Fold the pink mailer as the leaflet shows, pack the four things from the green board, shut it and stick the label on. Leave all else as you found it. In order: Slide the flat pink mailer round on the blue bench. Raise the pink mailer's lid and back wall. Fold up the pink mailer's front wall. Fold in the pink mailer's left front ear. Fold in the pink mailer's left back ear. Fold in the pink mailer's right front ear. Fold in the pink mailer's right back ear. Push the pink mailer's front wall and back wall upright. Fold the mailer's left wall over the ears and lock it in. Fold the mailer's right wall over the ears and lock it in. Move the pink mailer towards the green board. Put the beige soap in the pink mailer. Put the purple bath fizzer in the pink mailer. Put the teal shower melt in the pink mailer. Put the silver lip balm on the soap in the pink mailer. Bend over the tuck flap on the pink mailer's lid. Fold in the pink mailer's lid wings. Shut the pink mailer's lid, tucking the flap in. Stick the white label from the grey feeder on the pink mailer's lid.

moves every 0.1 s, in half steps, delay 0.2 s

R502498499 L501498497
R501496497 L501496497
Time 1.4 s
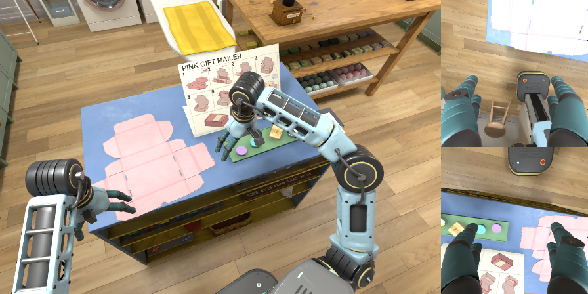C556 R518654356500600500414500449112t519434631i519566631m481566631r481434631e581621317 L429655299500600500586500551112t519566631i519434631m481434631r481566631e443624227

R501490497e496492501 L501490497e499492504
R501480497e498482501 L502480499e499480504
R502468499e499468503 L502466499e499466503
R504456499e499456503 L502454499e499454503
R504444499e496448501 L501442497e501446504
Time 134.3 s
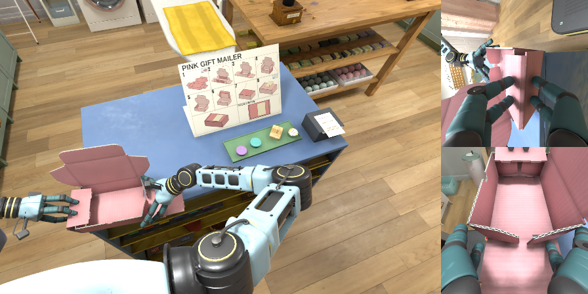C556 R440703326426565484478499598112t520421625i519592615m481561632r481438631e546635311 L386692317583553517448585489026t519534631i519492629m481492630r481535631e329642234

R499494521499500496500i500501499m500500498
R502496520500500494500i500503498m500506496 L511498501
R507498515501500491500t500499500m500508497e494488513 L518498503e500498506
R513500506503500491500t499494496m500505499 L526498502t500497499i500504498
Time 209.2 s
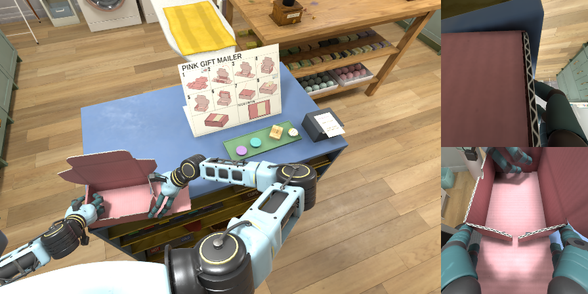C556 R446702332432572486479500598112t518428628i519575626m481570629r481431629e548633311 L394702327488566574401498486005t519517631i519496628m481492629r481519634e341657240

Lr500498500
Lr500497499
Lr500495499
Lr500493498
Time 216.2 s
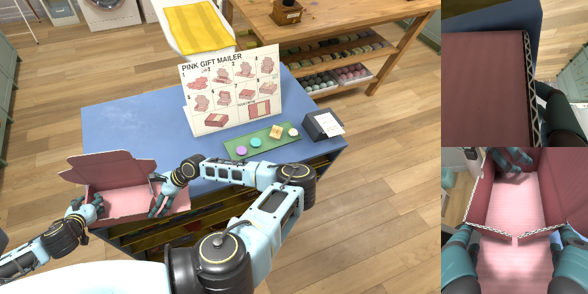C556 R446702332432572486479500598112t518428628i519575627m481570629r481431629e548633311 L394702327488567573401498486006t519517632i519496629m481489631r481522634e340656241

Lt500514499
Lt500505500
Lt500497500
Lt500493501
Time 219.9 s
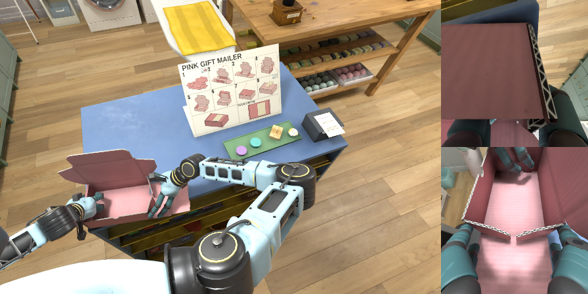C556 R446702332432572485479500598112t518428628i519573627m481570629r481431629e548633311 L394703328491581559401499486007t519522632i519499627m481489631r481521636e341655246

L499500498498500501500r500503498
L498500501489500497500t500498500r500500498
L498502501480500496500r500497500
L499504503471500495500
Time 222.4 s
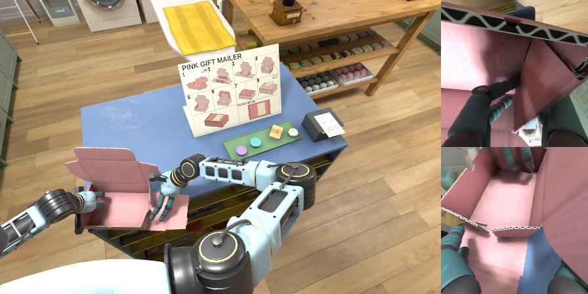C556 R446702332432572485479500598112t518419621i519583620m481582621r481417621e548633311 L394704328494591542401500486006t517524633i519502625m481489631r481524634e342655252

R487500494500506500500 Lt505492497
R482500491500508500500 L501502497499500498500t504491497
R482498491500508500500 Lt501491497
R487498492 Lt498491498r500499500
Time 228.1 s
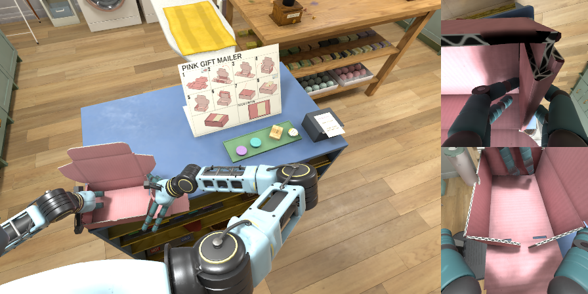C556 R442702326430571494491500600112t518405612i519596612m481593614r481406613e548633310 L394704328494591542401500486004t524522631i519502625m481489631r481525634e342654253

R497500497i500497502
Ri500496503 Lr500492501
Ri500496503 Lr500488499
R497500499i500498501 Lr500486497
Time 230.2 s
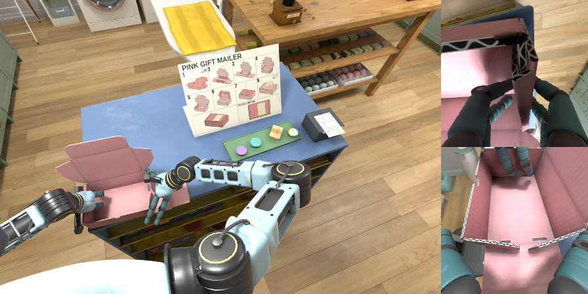C556 R441702331430570487482500598112t518405613i519597610m481593614r481406613e546634312 L394703328494591542401500486004t524520630i519501626m481489631r481526636e342654253

Rt500507504i500498502m500494503r500510506
Rt500505503m500495503r500504502
R496498499t500501500i500497503m500499501 Lr500495498
Rt500505502i500491508m500492504r500506503 Lr500494498
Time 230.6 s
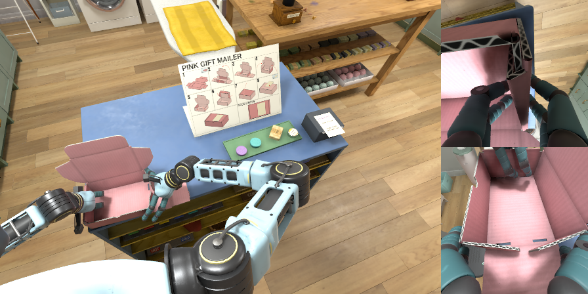C556 R441702332430570488482500598112t518419622i519597610m481580622r481420622e545634313 L394703328494591542401500485004t525520630i519500626m481489631r481525636e342654253

R497500499t500504502 Lr500492498
R499500498 Lr500488497
Lr500485497
R500500494i500495505r500502501 Lr500483496
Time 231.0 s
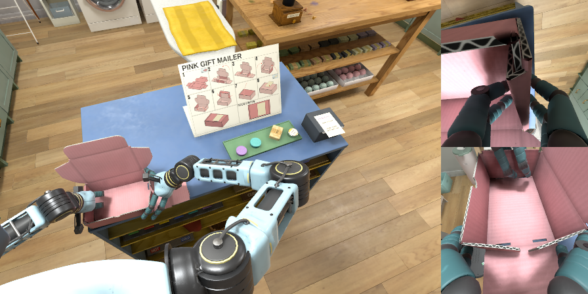C556 R441702332430570488483499598112t518423623i519595613m481574625r481425625e545634313 L394703328494591542401500486004t525520631i519500626m481489631r481527635e342654253

R500500494m500499501
R502500493
hold
R502500493
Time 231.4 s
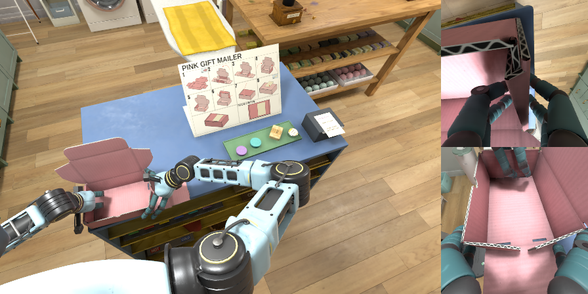C556 R441702332430570488483499598112t518423624i519595613m481572626r481426626e545634312 L394703328494591542401500486004t525520630i519500626m481489631r481526635e342654253

hold
hold
R499500496
hold
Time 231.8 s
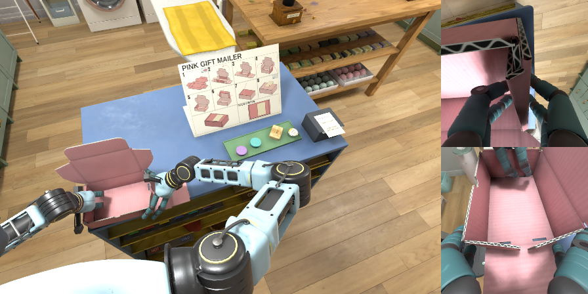C556 R441702332430570488483499598112t518424624i519595613m481572627r481427626e546634312 L394703328494591542401500486004t525520630i519500626m481489631r481525635e342654253

hold
Ri500498502
Ri500499500
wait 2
Ri500496504
Ri500495504
hold
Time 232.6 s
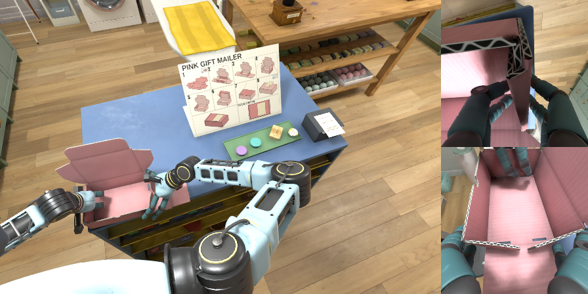C556 R441702332430570488483499598112t518424624i519593614m481572627r481427626e546634312 L394703328494591542401500486004t525520630i519500626m481489631r481525635e342654253

Ri500496504
Ri500495504
Ri500494505
hold
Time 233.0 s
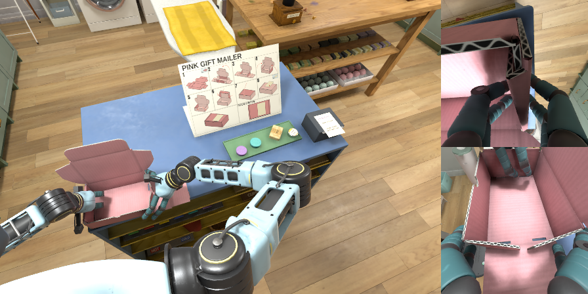C556 R441702331430570488483499598112t518424624i519594613m481572627r481427626e546634312 L394703328494591542401500486004t525520630i519500626m481489631r481525635e342654253

Ri500495505
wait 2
Lm500511495r500497498
hold
Ri500498501 Lm500510495r500496498
Ri500499500 Lm500506496
Lr500495498
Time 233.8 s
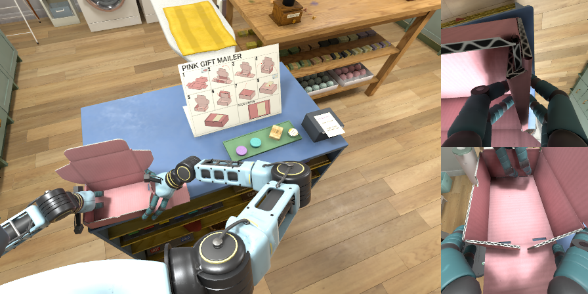C556 R441702332430570488483499598112t518424624i519594613m481572627r481427626e546634312 L394703328494591542401500486004t525520631i519500626m481496628r481526634e342654253

Ri500496503
Ri500496504
Ri500495504
hold
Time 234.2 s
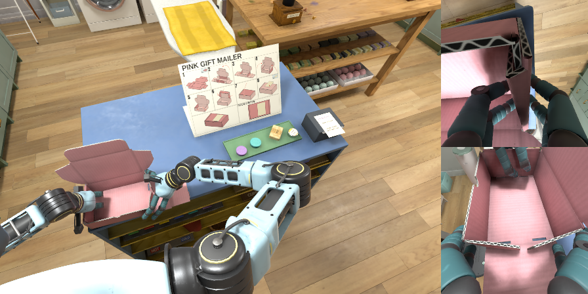C556 R441702332430570488482499598112t518424624i519593614m481572627r481427626e546634312 L394703328494591541401500486004t525520631i519500626m481501625r481527634e342654253

hold
Ri500490508
Ri500486510
hold
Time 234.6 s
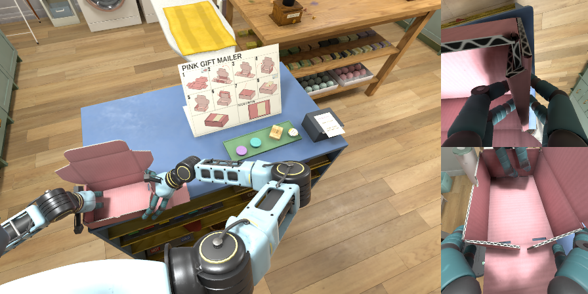C556 R441702332430570488482499598112t518424624i519592614m481572627r481427626e546634312 L394703328494591541401500486004t525520631i519500626m481501625r481527633e342654253

hold
Rt500502501i500489508
Ri501490507
Ri501491507
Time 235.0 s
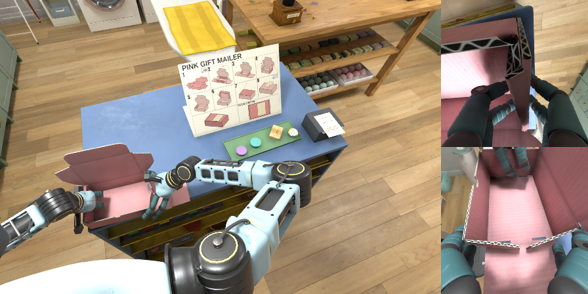C556 R441702332430570488483499599112t518424624i519589617m481572627r481427626e546634312 L394703328494591541401500486004t525520631i519500626m481501625r481527633e342654253

Ri501491507
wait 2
Lt500501500i500494504m500496503r500499500
Lt500501500i500493505r500499500
Lt500499500i500492505r500499500
Li500492505r500499500
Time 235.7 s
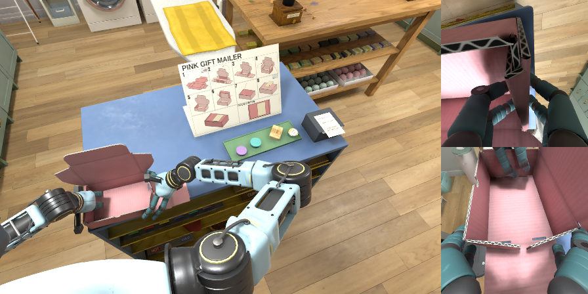C556 R442702332430570488483499599112t518425625i519590617m481572627r481427626e546634312 L394704328494591541401500486006t525521630i519499627m481500626r481528634e342654253

Li500492504
hold
hold
hold
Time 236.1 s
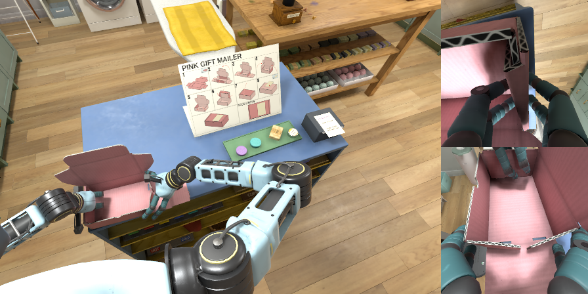C556 R442702332430570488483499598112t518425625i519590617m481572627r481427626e546634312 L394703328494591541401500486008t525521631i519497629m481498627r481528634e342654253

hold
R497500497i500495504
R496500499i500499500
R496500501t500497498i500503498m500502498r500498498
R495500504t500495497m500505497r500495497
R497500505t500485491i500501499m500518490r500483490 Li500503498
R498500507t500484491i500499500m500519489r500482489 Li500505496
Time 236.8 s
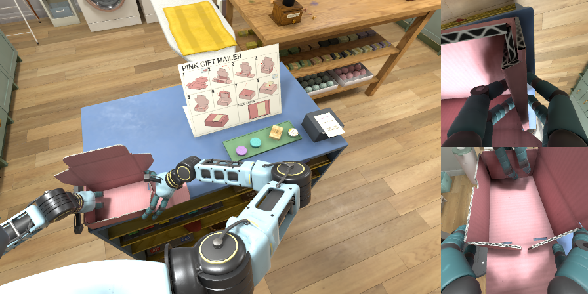C556 R441702332430570488482499598112t518425624i519592615m481572626r481427626e546634312 L394703328494591541401500486010t525521631i519495630m481498627r481528634e342654253

R500500506t500487492i500499500m500516490r500485490 Li500506496
R500500506m500509493r500491494 Li500507495
R497500505t500498498i500502498
R497502505i500503497 Li500506497
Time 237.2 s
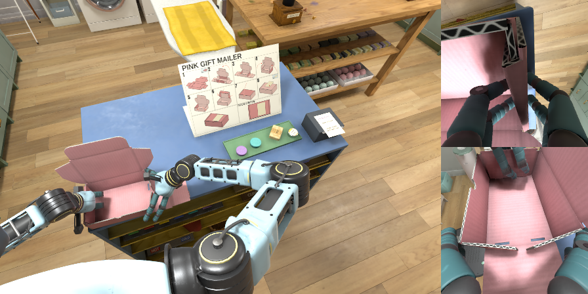C556 R441702333430570487482500598112t518408615i519592614m481590617r481411617e545634313 L394703328494591541401500486008t525521631i519497628m481498627r481528634e342654253

R497502505500498500500i500504496
R497502505500496500500i500504496
R497504503499494503500i500505496
R495506504499492504500
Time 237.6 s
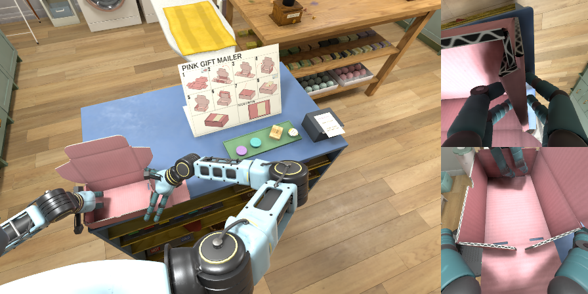C556 R441702334430570487481500598112t518406613i519592615m481592615r481405613e544635313 L394703328494591541401500486006t525521631i519499627m481498627r481528634e342654253

R495506504499490504500i500503498
R495506504499490504500i500499501
R495506504499490504500
R495506504500490506500i500498502
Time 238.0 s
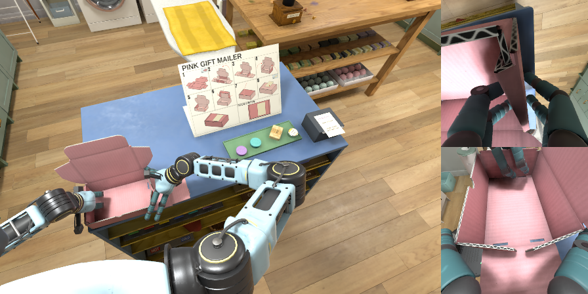C556 R440703335429569483477500597112t518406613i519597611m481592615r481405613e543636313 L394703328494591541401500486006t525521631i519499627m481498627r481528634e342654253

R496506501499492504500i500497502
R496504499i500497503 Li500497502
Ri500496503 Li500495503
Li500494504
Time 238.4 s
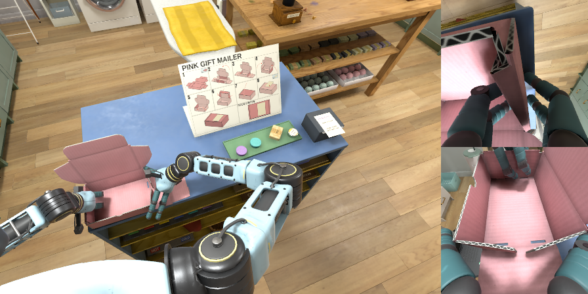C556 R440704336428567480473499596112t518406613i519595612m481592615r481405613e542638313 L394703328494591541401500486006t525521631i519499627m481498627r481529634e342654253

Ri500497502 Li500495503
Li500498502
Li500501500
Ri500501499
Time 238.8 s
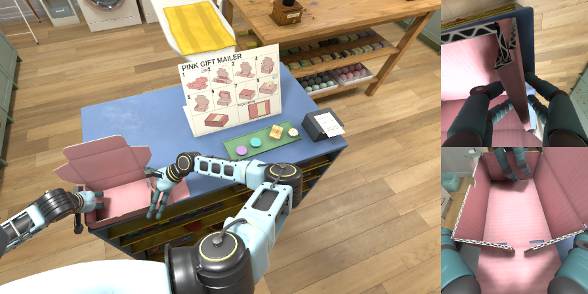C556 R440704336428566481473499596112t518406613i519593614m481592615r481405613e542638313 L394703328494591541401500486010t525521631i519495629m481498627r481530634e342654253

R497502497
R496502499497496499500
R496502501497494499500i500501499
R494502502i500501499
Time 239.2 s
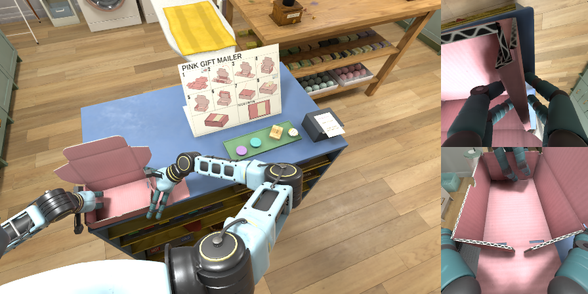C556 R440704336428566481473499596112t518406613i519593614m481592615r481405613e542638313 L394703328494591541401500486010t525521631i519495630m481498627r481530634e342654253

R494502502499494498500
R494502502499494498500i500501499
hold
hold
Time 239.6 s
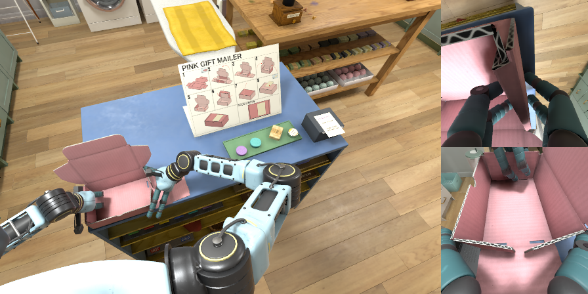C556 R439704337428566479472499596112t518406613i519594613m481592615r481405613e541638314 L394703328494591541401500486010t525521631i519495630m481498627r481530634e342654253

hold
Rt500501501m500500501r500501501
R499500496t500513509m500487509r500514509
Rm500487508
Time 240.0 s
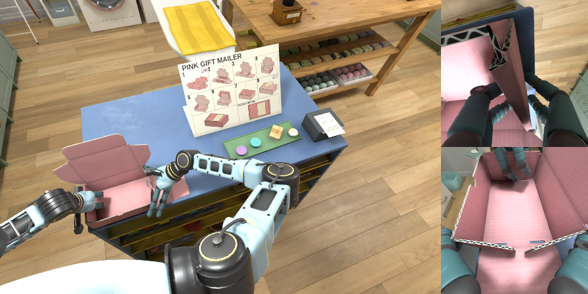C556 R439704337428566479470499596112t518406613i519595612m481593614r481406613e540638314 L394703328494591541401500486010t525521631i519495630m481498627r481531634e342654253

R499500498t500499499m500490505
R499498498t500492494m500492504r500509505
Rt500504502i500494505m500498501r500502501
R501498497t500512508m500498502r500502502
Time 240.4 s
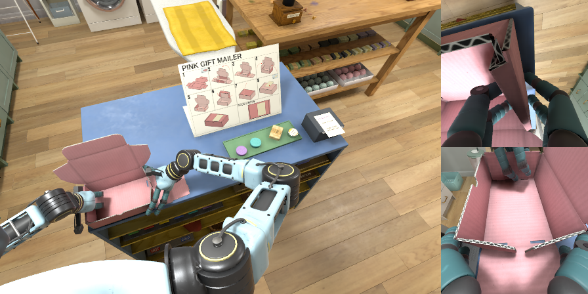C556 R439704337428566478470499595112t518412618i519595612m481581622r481419622e540638314 L394703328494591541401500486010t525521631i519495630m481498627r481531634e342654253

R501498497t500510506i500493506r500501501
R501498497t500506503i500491507m500496502r500504502
Rt500504502i500489508m500495502r500506502
R502498499t500504502i500487509m500494502r500506502
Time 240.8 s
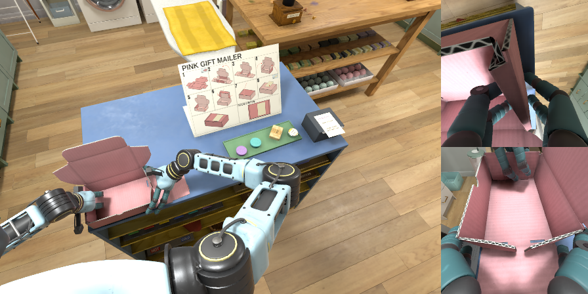C556 R440703337428566478470499595112t518419622i519592615m481578624r481422624e541638314 L394703328494591541401500486010t525521631i519495630m481498627r481531634e342654253

R502496499t500504502i500488508m500495502r500505502
hold
Rt500503502
hold
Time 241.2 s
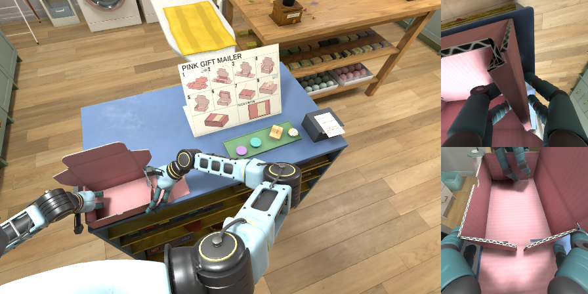C556 R440703337428566478470499595112t518422623i519587618m481573626r481427626e541638314 L394703328494591541401500486010t525521631i519495630m481498627r481531634e342654253

Ri500492505
hold
hold
R502500493499502498500i500492505 L504502499
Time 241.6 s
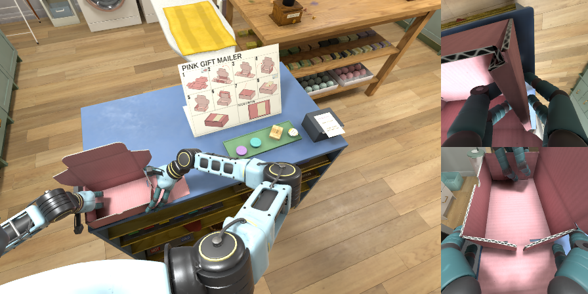C556 R440703337428566478470499595112t518423624i519586619m481572627r481428627e541638314 L394703328494591541401500486010t525521631i519495629m481498627r481531634e342654253

R504500488499504498500e506490500 L504500501
R508500485499506498500 L507498502
R509500482500508500500 L509498501i500502498
R509500482498508501500 L509500501i500504497
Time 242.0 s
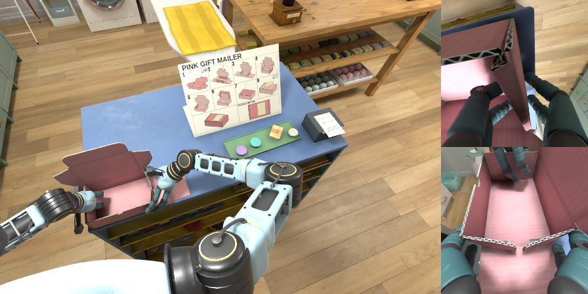C556 R441703337428567480472499596112t518423624i519585620m481572627r481428627e542637313 L394703328494591541401500486010t525522631i519496629m481498627r481530634e342654253

R511500482500508500500i500492505 L509500501i500504496
R510500480500508500500 Li500505496r500498500
R508500480500508500500 L507500502
R508500480500508500500 L507500502r500499500
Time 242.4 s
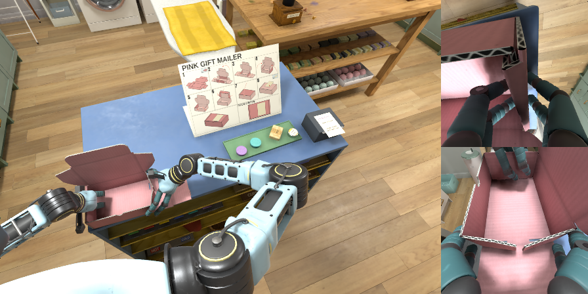C556 R442703334427567484478499597112t518423624i519584620m481572627r481428627e545635312 L396703329494591541401500486009t525522631i519497627m481498627r481529634e343654254

R509500482497508499500 L507500502
R509500482499508498500i500492505 L509500501
R509500482499508498500 L509500501
R507500483500510500500 L507500502i500499503
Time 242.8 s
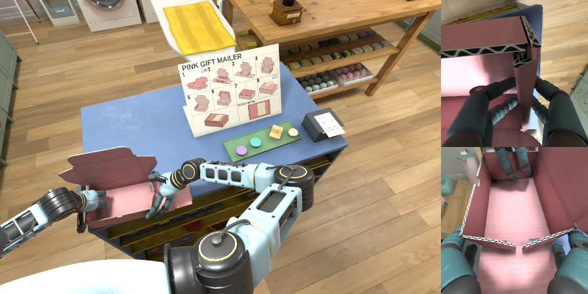C556 R444703332426567487482499598112t518423624i519584620m481572627r481428627e547635310 L396703329494591541401500486008t525522631i519498627m481498627r481528634e343655254

R507500483498508501500 L507500502i500500503
R506500485498506501500
Rt500503501i500491505m500498501r500502501 Li500501501
Li500501500
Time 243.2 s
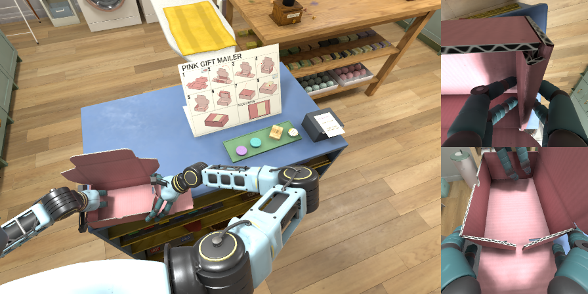C556 R445703330426567491488500599112t518423624i519584620m481572627r481428627e550633308 L397703329494591541401500486010t525523631i519497629m481498627r481528634e344655255

Li500501498
Li500501497
Rt500501501i500491505 Li500499498
Li500500497
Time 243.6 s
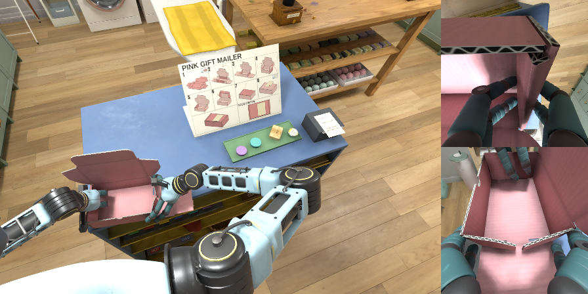C556 R445703329426567492489500599112t518425624i519583620m481570627r481430627e550633308 L398703329494591542401500486010t525523631i519497629m481498627r481528634e344655255

Li500501498
Ri500492505 Li500503498
Li500505499
Li500506500
Li500507500
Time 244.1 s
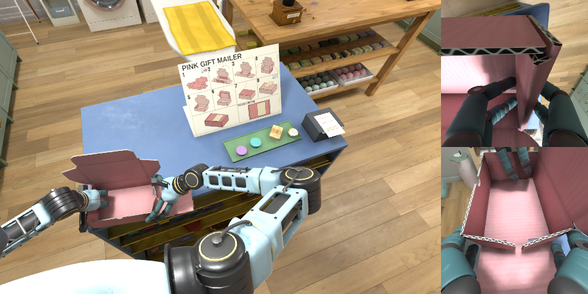C556 R445703329426566492489500599112t518424625i519582621m481570627r481430627e550633308 L398703329494591542401500486011t525523631i519496627m481497627r481528634e344655255

L502500499i500507500
Li500505500
Li500502500
L504500499i500499499
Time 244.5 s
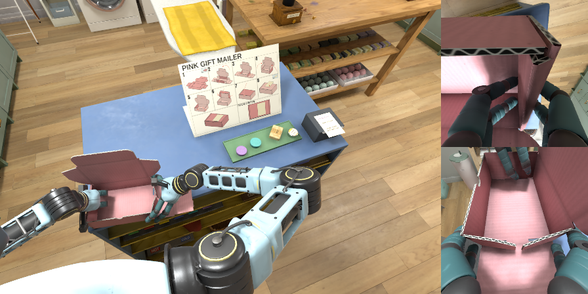C556 R445703329426566492489500599112t518424625i519583621m481570627r481430627e550633308 L398703329494591542401500486007t525523631i519500628m481497627r481528634e344655255

L504500501i500495499
L503500503i500493499
L502500506
L500500506
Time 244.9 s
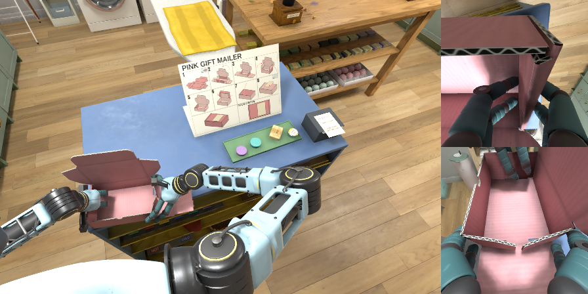C556 R445703329426567492489500599112t518424625i519583621m481570627r481430627e550633308 L398703329494591542401500486010t525523631i519498628m481497627r481528634e344655255

L501500508
L501500508i500505500
R497500497 L499500509i500505500
L499500509m500500501
